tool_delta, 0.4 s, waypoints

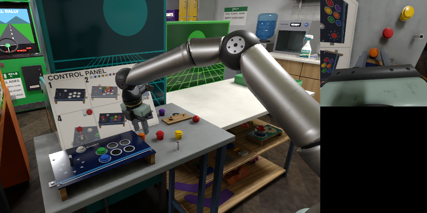R -78 402 740, 16 97 20, 78 0 -62, 41. Base. Camera 456, 0 38 92, 100 1 0

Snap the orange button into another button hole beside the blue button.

R496500513 B500500500
